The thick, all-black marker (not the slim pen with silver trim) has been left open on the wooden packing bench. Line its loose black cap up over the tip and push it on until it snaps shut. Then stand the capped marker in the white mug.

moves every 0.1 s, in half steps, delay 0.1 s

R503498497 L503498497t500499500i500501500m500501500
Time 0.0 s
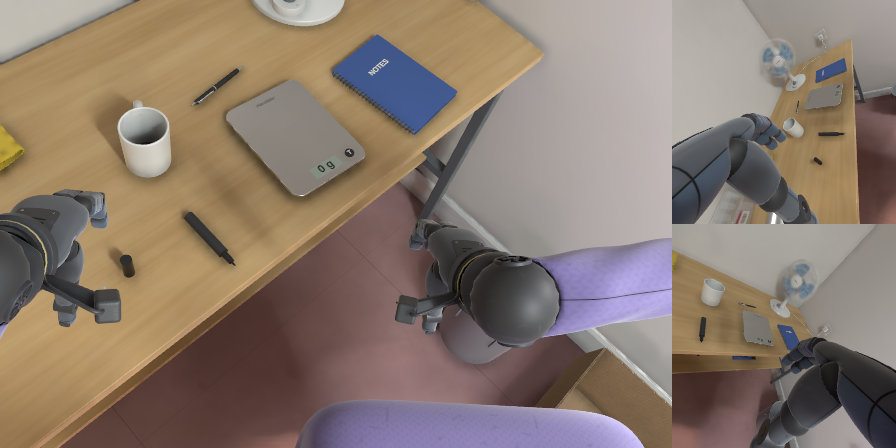C559 R553660329501600499502501600083t517489604i526592607m507592607e628623314 L462645320499600500499500400083t517511604i526408607m507408607e434651249

L507504505503504497500t500489501i500512500m500512500
L511518520507512496500
L516532536512520493500t500485501i500511500m500511500
L521542547514526489500t500488500i500511500m500511500
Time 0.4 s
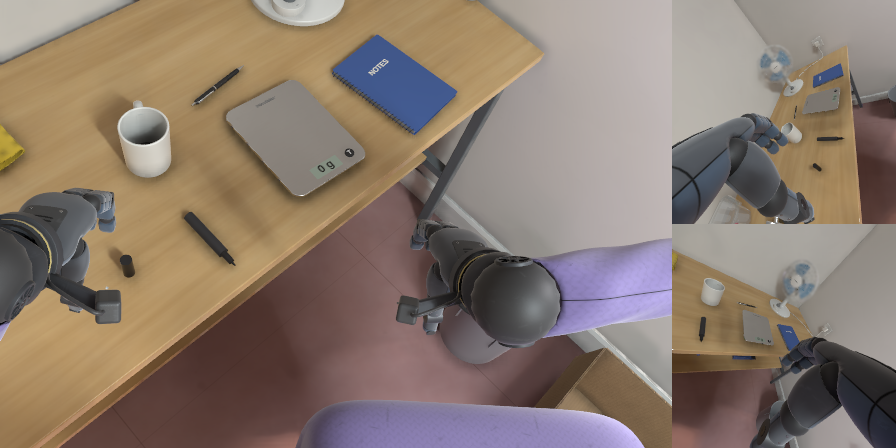C559 R553660329501600499502501600083t517489604i526592607m507592607e628623314 L464649324503600505490505401064t517499606i526420607m507420607e432658254

L523542546514526489500t500494501i500504500m500502500
L522534539512522493500t501482499i500513499m500507500e490600601
L521532535511520494500t500496500i500503500m500501500e506594604
L521536537511520491500t501482497i500513498m500507499e515590584
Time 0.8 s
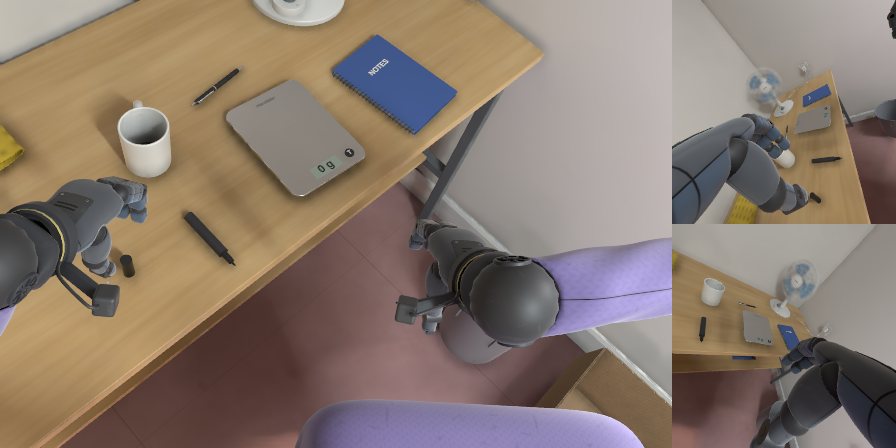C559 R553660329501600499502501600083t517489604i526592607m507592607e628623314 L468658334511598513474516405041t517485606i526429607m507429607e430679274

L523546546515526490500t499506500i500501500m500501500
L526554556515530490500
L527558564515532490500
L526560566515532490500
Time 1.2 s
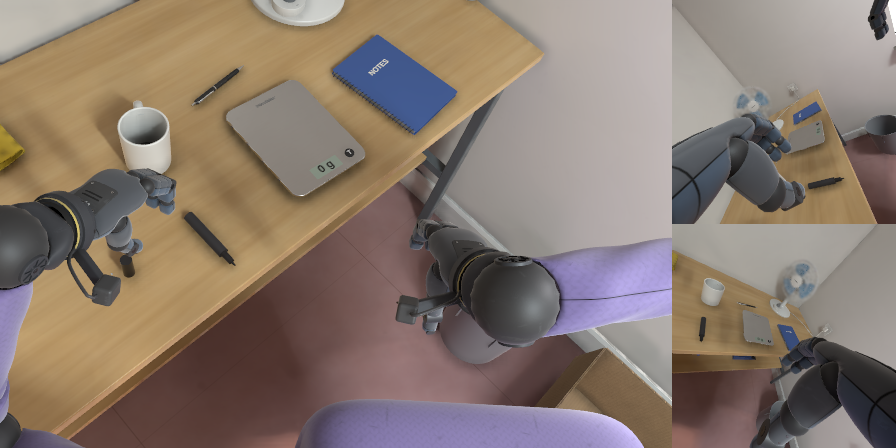C559 R553660329501600499502501600083t517489604i526592607m507592607e628623314 L474670347523595520455528415043t516489606i526430607m507430607e435698287

L528564568515532490500i500499500m500499500
L530568571513532494500
L528570575513532497500
L526570575510530500500
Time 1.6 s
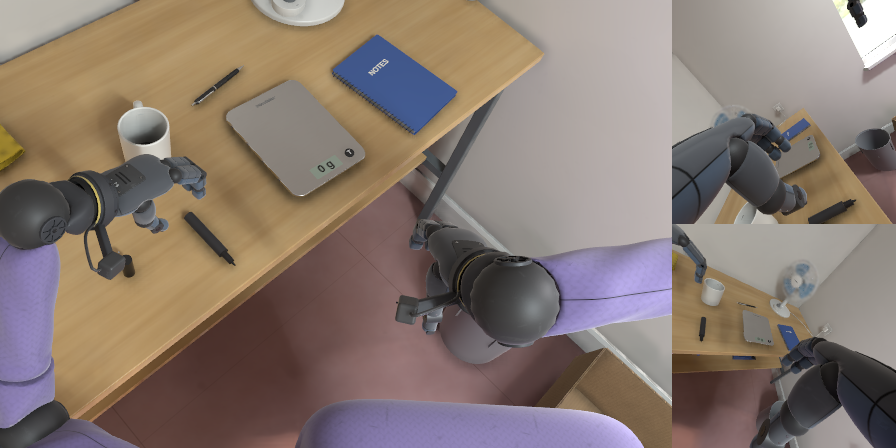C559 R553660329501600499502501600083t517489604i526592607m507592607e628623314 L479685364533592522438539432046t516490606i526429607m507429607e444711295

L523572572504526505500
L520572569499520511500
L513572559494512521500
L505570547487504529500
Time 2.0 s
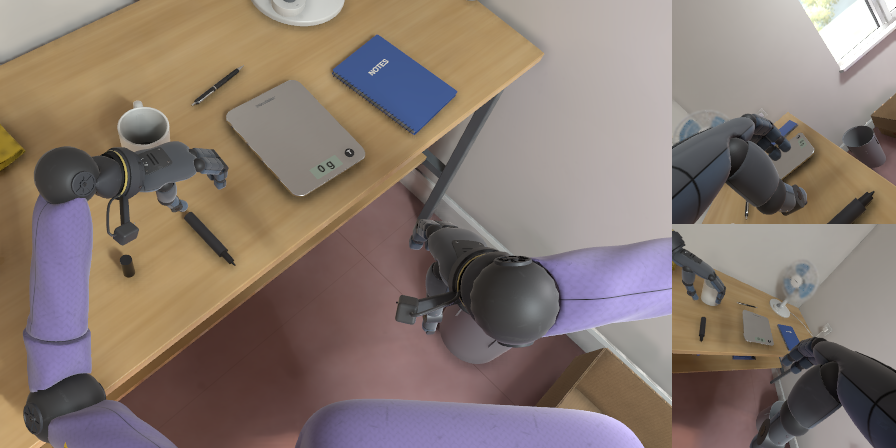C559 R553660329501600499502501600083t517489604i526592607m507592607e628623314 L483702379529594516425533443046t516490606i526429607m507429607e451713304

L499560530483494530500
L493554514483486530500
L491556502485484528500
L492556496488486523500
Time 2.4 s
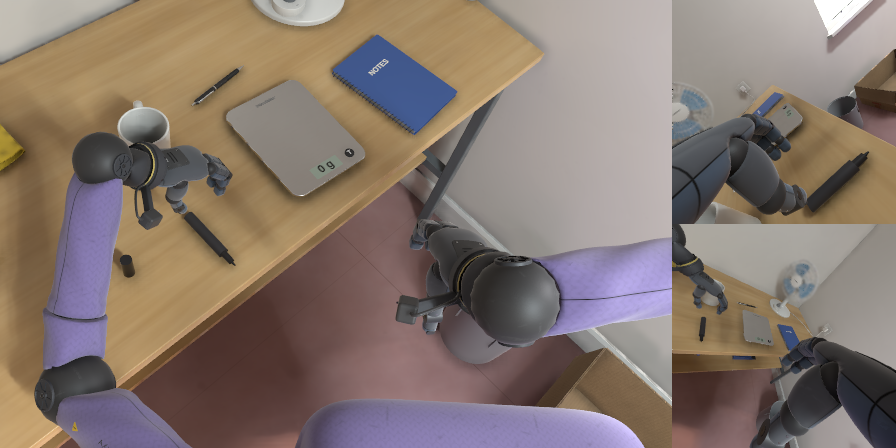C559 R553660329501600499502501600083t517489604i526592607m507592607e627622314 L481716383507600504425508434046t516490606i526429607m507429607e452711307

L495552497491490515500
L497540497
L500518497500498503500
L502502496
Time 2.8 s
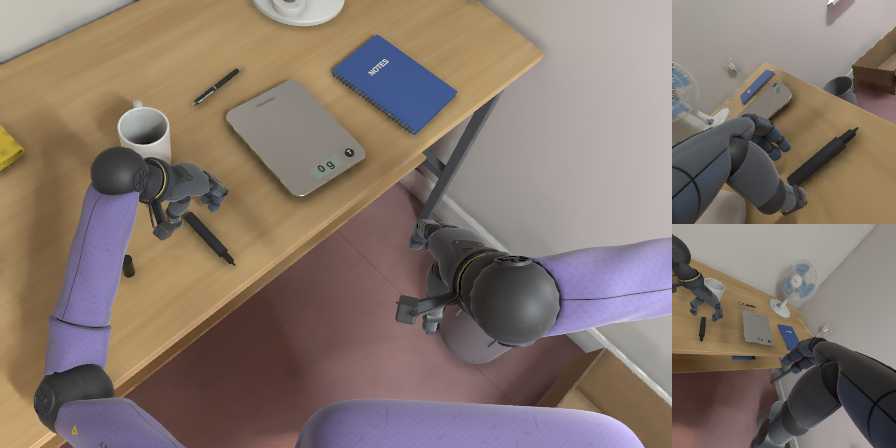C559 R553660329501600499502501600083t517489604i526592607m507592607e627623314 L479725383500600500428500430046t516490606i526429607m507429607e452714305

hold
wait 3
L503494497
L503492497
hold
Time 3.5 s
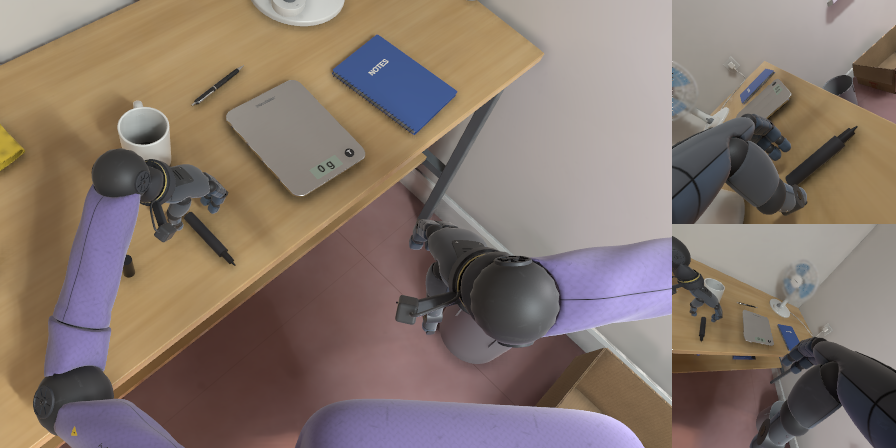C559 R553660329501600499502501600083t517489604i526592607m507592607e627623314 L480725383500600500428500430046t516490606i526429607m507429607e452714304

hold
hold
L503500497
L502504499
L502506499
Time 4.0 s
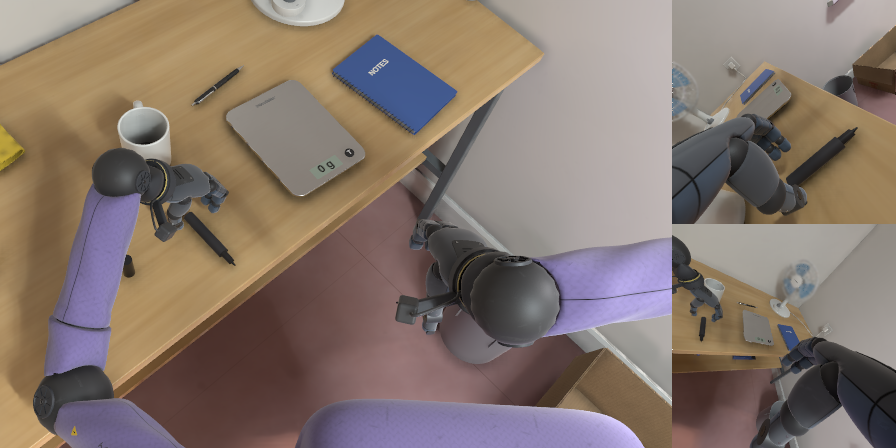C559 R553660329501600499502501600083t517489604i526592607m507592607e627623314 L480725383500600500428500430046t516490606i526429607m507429607e452714304

L503508500
L504508499
L504508499
L502508499
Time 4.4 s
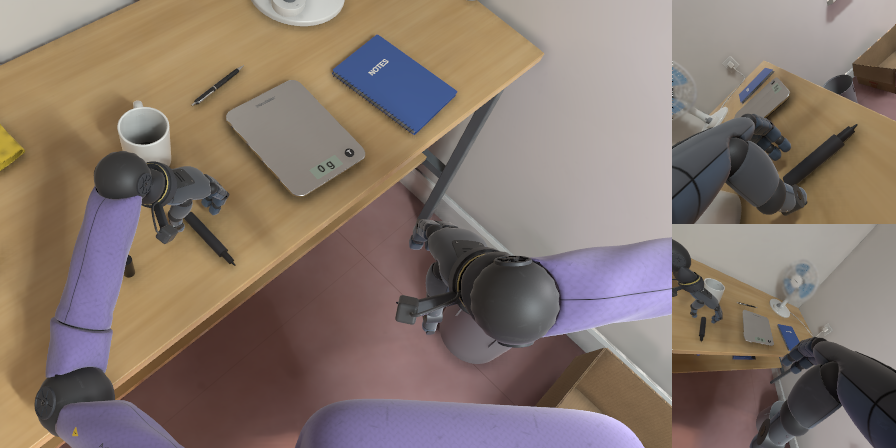C559 R553660329501600499502501600083t517489604i526592607m507592607e627623314 L480727383500600500428500430046t516490606i526429607m507429607e452715304

L502508499
L502508499
L502508499
L500508497
